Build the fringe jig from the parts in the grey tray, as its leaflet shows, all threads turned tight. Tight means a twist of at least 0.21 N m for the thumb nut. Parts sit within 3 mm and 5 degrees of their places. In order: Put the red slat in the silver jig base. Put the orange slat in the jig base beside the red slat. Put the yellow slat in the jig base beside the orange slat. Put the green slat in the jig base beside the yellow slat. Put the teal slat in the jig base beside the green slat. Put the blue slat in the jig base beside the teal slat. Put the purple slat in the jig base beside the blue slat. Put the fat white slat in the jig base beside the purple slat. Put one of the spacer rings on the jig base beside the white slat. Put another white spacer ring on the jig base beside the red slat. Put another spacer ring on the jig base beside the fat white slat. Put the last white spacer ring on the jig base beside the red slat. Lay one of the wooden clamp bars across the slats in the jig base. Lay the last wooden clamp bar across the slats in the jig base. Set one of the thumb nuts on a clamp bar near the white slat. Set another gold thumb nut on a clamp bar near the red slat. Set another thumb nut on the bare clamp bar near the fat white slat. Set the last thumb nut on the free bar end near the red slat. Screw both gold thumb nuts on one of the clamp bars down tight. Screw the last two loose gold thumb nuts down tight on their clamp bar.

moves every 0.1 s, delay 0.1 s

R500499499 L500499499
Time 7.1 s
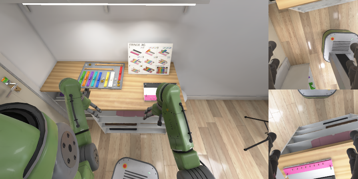C554 R530658313500600500403500524126t518426647i518574647m482574647r482426647e546618241 L424667328500600500597500476126t518574647i518426647m482426647r482574647e450627259

B503501500
B511502499
B522504498
B533505497
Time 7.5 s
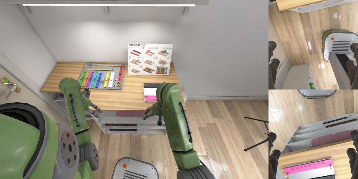C554 R530658314500600501403500524126t518426647i518574647m482574647r482426647e546618243 L424667329500600501597500476126t518574647i518426647m482426647r482574647e450627262

B542507497
B549508496
R501502503 B554509496
B557510496
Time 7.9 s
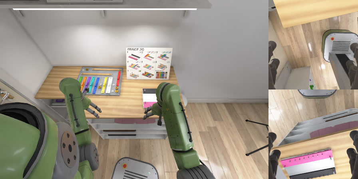C554 R530659313500600500403500524126t518426647i518574647m482574647r482426647e545618237 L424667328500600500597500476126t518574647i518426647m482426647r482574647e449626256

B558510496
B556509495
B551508496
B545508496
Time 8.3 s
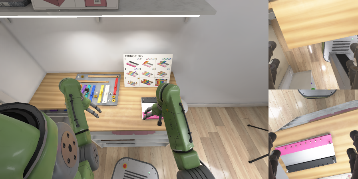C554 R530659312500600500403500524126t518426647i518574647m482574647r482426647e545618237 L424667327500600500597500476126t518574647i518426647m482426647r482574647e450626255

B537507497
B528505498
B517502499
hold
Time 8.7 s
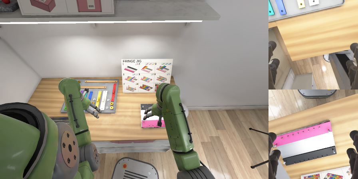C555 R530659312500600500403500524126t518426647i518574647m482574647r482426647e546617238 L423667326500600500597500476126t518574647i518426647m482426647r482574647e450626256

hold
hold
hold
hold
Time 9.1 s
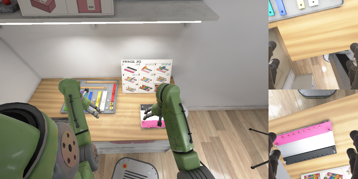C554 R530658313500600500403500524126t518426647i518574647m482574647r482426647e545618242 L423667328500600500597500476126t518574647i518426647m482426647r482574647e450627260

hold
hold
hold
hold
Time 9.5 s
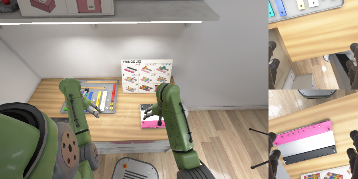C554 R530659313500600500403500524126t518426647i518574647m482574647r482426647e546618240 L424667328500600500597500476126t518574647i518426647m482426647r482574647e450626258

hold
R507498499500502500500t500501500i500499500m500499500r500501500 L498497513500505500500t500499500i500501500m500501500r500499500
R516497502500505500500t500507500i500494500m500494500r500506500e502504502 L496496529500513500500t500493500i500507500m500507500r500493500e491492527
R532496504500510500500t500512500i500488500m500488500r500512500 L499493538500525500500t500488500i500512500m500512500r500488500e490489533
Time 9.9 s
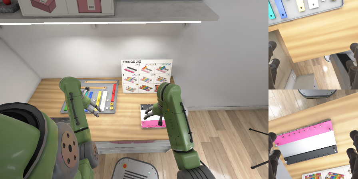C554 R535658314500600500404500528123t518430647i518570647m482570647r482430647e546618242 L423666336500600500593500464123t518570647i518430647m482430647r482570647e448625265

R545494503500514500500t500511500i500489500m500489500r500511500e503501500 L505491536500535500500t500489500i500512500m500512500r500488500e493488529
R555493500500516500500t500509499i500489499m500489499r500510499e504501500 L512488523501541500500t500491500i500511500m500511500r500489500e498489518
R559492497500517500500t500506500i500489500m500489500r500511500 L517487508501543500500t500494500i500511500m500511500r500489500
R561491495500517499500t500505500i500489500m500489500r500511500 L520487499501543500500t500495500i500511500m500511500r500489500
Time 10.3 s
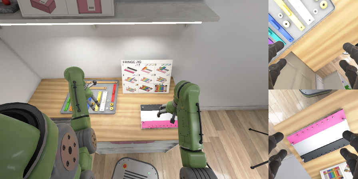C554 R554656314499600500412499547099t518442647i518557647m482557647r482443647e549619240 L427663343500600499564500423100t518559647i518443647m482443647r482557647e447622272

R561491494500517499500t500505500i500488500m500488500r500512500 L520487497501544500500t500495500i500511500m500511500r500489500
R561491493500517499500t500506500i500489500m500489500r500511500 L519488498500544500500t500493500i500511500m500511500r500489500
R560492492500517499500t500508500i500489500m500489500r500511500 L518488501500543500500t500492500i500511500m500511500r500489500
R560492491500517499500t500509500i500488500m500488500r500512500 L517489502499543499500t500492500i500512500m500512500r500488500
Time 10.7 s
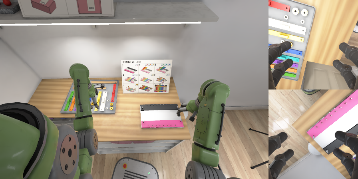C554 R579653312499600500426499567079t518449647i518544647m482544647r482456647e553616244 L434658344499600500507500400079t518551647i518456647m482456647r482544647e448621273

R559492488500517499500t500509500i500488500m500488500r500512500 L517488503499544499500t500491500i500512500m500512500r500488500
R557491485500517499500t500509500i500488500m500488500r500512500 L516488503500544500500t500491500i500512500m500512500r500488500
R556491484500517499500t500509500i500488500m500488500r500512500 L515488503500543500500t500491500i500512500m500512500r500488500
R555491484500517499500t500511500i500488500m500488500r500512500 L515488504500543500500t500490500i500512500m500512500r500488500
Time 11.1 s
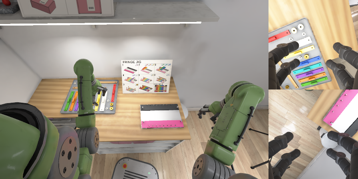C554 R603650306499600500444499583054t518460647i518530647m482530647r482470647e561614247 L441654345500600500447500415054t518540647i518470647m482470647r482530647e449619274

R555491485499517498500t500512500i500488500m500488500r500513500 L515488505500543499500t500488500i500513500m500513500r500487500
R554492486499517498500t500512500i500494500m500494500r500506500 L515488507500544499500t500488500i500506500m500506500r500494500
R552492487500517499500t500512500i500495500m500495500r500505500 L514488508500543500500t500487500i500506500m500506500r500495500
R546492487500515499500t500506499i500498499m500498499r500502499 L513489507500539500500t500493499i500502499m500502499r500498499
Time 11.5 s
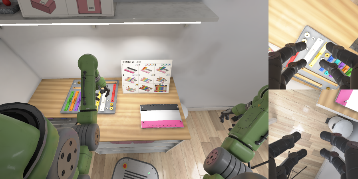C554 R628646300499600500469500595027t518476647i518519647m482519647r482481647e572611252 L448648349500600500405500470027t518524647i518481647m482481647r482519647e450614277

R538492487500513499500t500508497i500485495m500485495r500515495 L511491506500534500500t500492497i500515495m500515495r500485495
R525494490500510499500t500502500i500499500m500499500r500501500 L507493504500525500500t500497500i500501500m500501500r500499500
R514496493500506499500t500503501i500501501m500501501r500499501 L503495502500515500500t500496499i500505498m500505498r500495498
R505498496 L500497500500507500500t500487496i500514494m500515494r500485494
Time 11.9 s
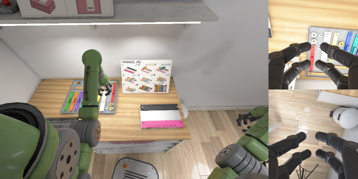C554 R637645297499600500480500598018t518480646i518515646m482515646r482485646e579609254 L451646351500600499400500499016t518519646i518487645m482487645r482514645e451611279

R500498498t500505499i500494498m500494498r500506498 Lt500499500i500496501m500496501r500504501
Rt500502500i500501500m500501500r500499500 Lt500502502
hold
hold
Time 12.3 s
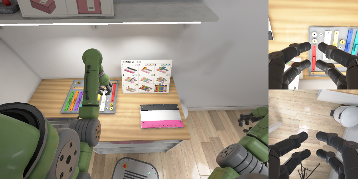C554 R637645296500600500480500598017t518483646i518516646m482516646r482484646e579609254 L451646351500600499400500501018t518518647i518484646m482484646r482516646e451611279

hold
R499499499
L499499498
hold
hold
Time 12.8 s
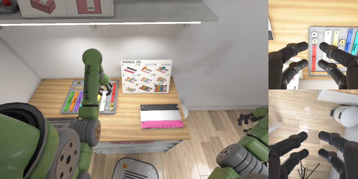C554 R637645296500600500480500598018t518483647i518517646m482517646r482483646e579609254 L451646351500600499400500501019t518518647i518483646m482483646r482517646e451611279

hold
R499499499 L499500499
R499502499e498497499 L499503499
R499507499e498502499 L499507499e499507500
R499511499e499509500 L499512499e499512500
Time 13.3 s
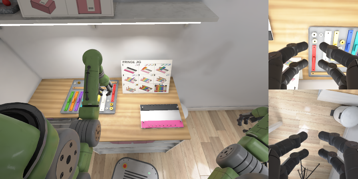C554 R637646296500600500480500598018t518483647i518517646m482517646r482483646e579608253 L451647351500600499400500501019t518518647i518483646m482483646r482517646e451611279

R499514499e500515500 L499514499e499515500
R499514499e500515500 L500514499e499515501
R499515499e500515500 L500514499e499515501
R499514499e500515500 L499515499e499515501
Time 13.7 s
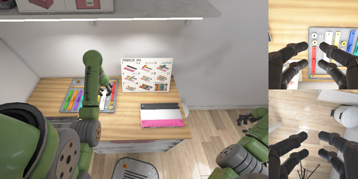C554 R637646296500600500480500598018t518483647i518517646m482517646r482483646e579609253 L451647350500600499400500501019t518518647i518483646m482483646r482517646e451612279

R499514499e500515500 L499515499e499515501
R499513499e501514501 L499514499e499514501
R499513499e501514501 L499513499e499513501
R499512499e501514501 L499513499e499513501
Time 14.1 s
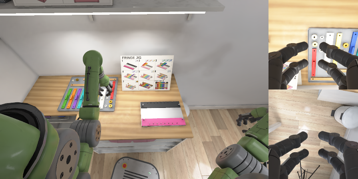C554 R637646296500600500480500598018t518483647i518517646m482517646r482483646e579608253 L451647351500600499400500501019t518518647i518483646m482483646r482517646e451611279

R499513499e500514500 L500513499e499514501
R499514499e500514500 L500513499e499514501
R499512499e501513501 L499512499e499513501
R499512499e501513501 L499513499e499514501
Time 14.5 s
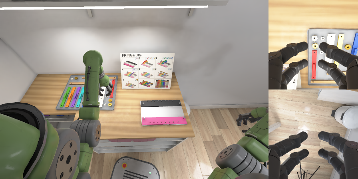C554 R637646296500600500480500598018t518483647i518517646m482517646r482483646e579609253 L451647351500600499400500501019t518518647i518483646m482483646r482517646e451612279

R500513499e500514500 L499514499e499515501
R499513499e501514501 L499513499e499514501
R499513499e501514501 L499513499e499513500
R499512499e500513501 L499513499e499513500
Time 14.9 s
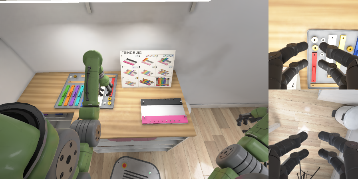C554 R637646296500600500480500598018t518483647i518517646m482517646r482483646e579608253 L451647351500600499400500501019t518518647i518483646m482483646r482517646e451611279

R499514499e500514500 L499514499e499514501
R499512499e501513501 L500512499e499513501
R499513499e501514501 L500513499e499514501
R500513499e501514501 L500514499e499514501
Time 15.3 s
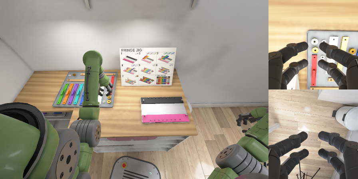C554 R637646296500600500480500598018t518483647i518517646m482517646r482483646e579609253 L451647351500600499400500501019t518518647i518483646m482483646r482517646e451612279

R500513499e501513501 L499513499e499514501
R499512499e500513501 L499513499e499513501
R499513499e500514500 L499513499e499514501
R499513499e500514501 L499514499e499514501
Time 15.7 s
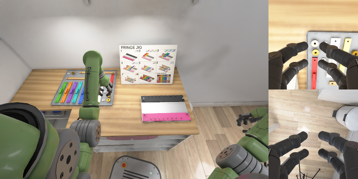C554 R637646296500600500480500598018t518483647i518517646m482517646r482483646e579609253 L451647350500600499400500501019t518518647i518483646m482483646r482517646e451612279

R499512500e501513501 L499513500e499513501
R499512500e500513501 L499512499e499513501
R499512499e500513500 L500512499e499513500
R499511499e500512500 L500512499e499512500
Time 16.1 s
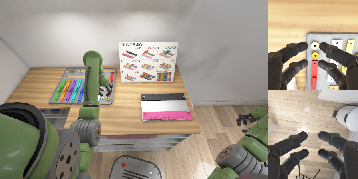C554 R637646296500600500480500598018t518483647i518517646m482517646r482483646e579608253 L451647351500600499400500501019t518518647i518483646m482483646r482517646e451611279

R500510499e501511500 L499511499e499511501
R499511499e501512501 L499511499e499512501
R499511499e500512500 L499511499e499512501
R499511499e500511500 L500511499e499511501
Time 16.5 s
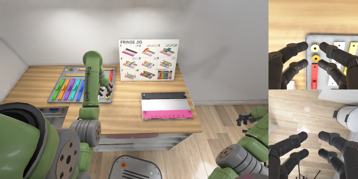C554 R637646296500600500480500598018t518483647i518517646m482517646r482483646e579608253 L451647351500600499400500501019t518518647i518483646m482483646r482517646e451612279

R500510499e501510500 L499510499e499510501
R499509499e501511501 L499510499e499510501
R499508499e501510501 L499509499e499510501
R499506500e501507501 L500506499e499507501
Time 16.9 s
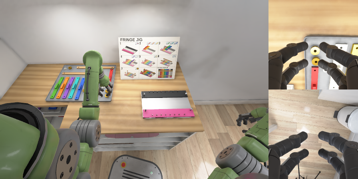C554 R637646296500600500480500598018t518483647i518517646m482517646r482483646e579608253 L451647350500600499400500501019t518518647i518483646m482483646r482517646e451612279

hold
Re501501500 Le499501501
hold
hold
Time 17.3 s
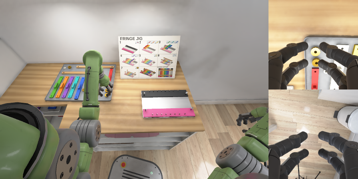C554 R637646297500600500480500598018t518483647i518517646m482517646r482483646e579609253 L451647351500600499400500501019t518518647i518483646m482483646r482517646e451612279

hold
L499500508
L499500519
L499500538e500493535
L499500553501500499500e499486548
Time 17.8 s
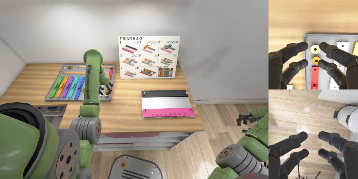C554 R637646297500600500480500598018t518483647i518517646m482517646r482483646e579609254 L451647356500600499400500501019t518518647i518483646m482483646r482517646e451611287

L499500564e499479555
L499500565e500477556
L499499560
L499498551
